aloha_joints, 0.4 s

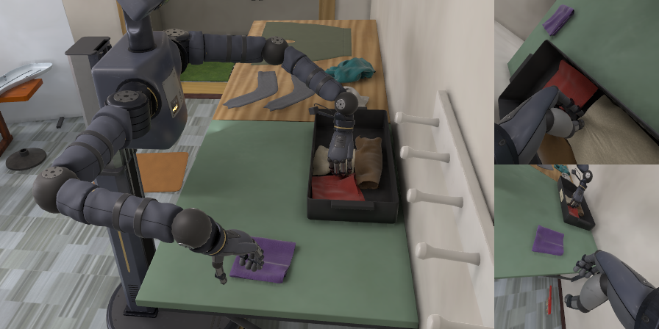R joints 85 100 -87 88 126 -75 -72, 382 -543 200, 0 0 -100, 57 82 0, 49, tips 15 15 124, 21 79 125, 4 79 125, -13 80 122, -28 82 110. L joints 83 20 -106 60 114 -62 -70, 597 101 36, 6 27 -96, 19 94 28, 5, tips 14 -36 125, 21 -56 127, 4 -57 125, -13 -58 123, -28 -58 110. Torso joints 702. Base. Camera 582 -1347 1019, -16 82 -55, 99 15 -6
[1.442, 0.342, -1.852, 1.039, 1.993, -1.075, -1.216, 0.05, 0.014, -0.036, 0.125, 0.021, -0.056, 0.127, 0.004, -0.057, 0.125, -0.013, -0.058, 0.123, -0.028, -0.058, 0.110, 1.482, 1.739, -1.518, 1.534, 2.198, -1.302, -1.264, 0.51, 0.015, 0.015, 0.124, 0.021, 0.079, 0.125, 0.004, 0.079, 0.125, -0.013, 0.080, 0.122, -0.028, 0.082, 0.110, 0.702, 0.000, 0.000, 0.000]

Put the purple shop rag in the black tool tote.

[1.421, 0.385, -1.772, 1.053, 2.064, -1.082, -1.254, 0.31, 0.015, -0.022, 0.124, 0.021, -0.072, 0.125, 0.004, -0.072, 0.125, -0.013, -0.072, 0.122, -0.028, -0.073, 0.110, 1.482, 1.740, -1.518, 1.534, 2.198, -1.302, -1.263, 0.51, 0.015, 0.015, 0.124, 0.021, 0.079, 0.125, 0.004, 0.079, 0.125, -0.013, 0.079, 0.122, -0.028, 0.082, 0.110, 0.701, 0.000, 0.000, 0.000]
